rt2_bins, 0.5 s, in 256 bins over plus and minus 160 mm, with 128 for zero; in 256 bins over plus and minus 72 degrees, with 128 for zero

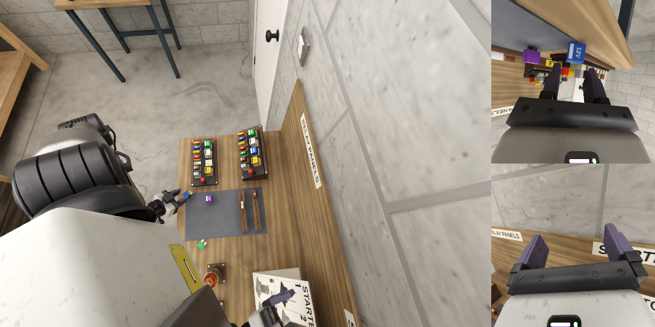R 196 -156 393, 92 -11 38, -19 -97 17, 94. L 53 350 56, 75 17 -64, -22 98 0, 39. Base. Head 56 69. Camera 191 46 906, 20 30 -93, 83 -56 0

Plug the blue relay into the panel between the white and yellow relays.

0 128 128 128 128 128 128 0 128 128 126 128 128 128 149 128 128 128 128 128
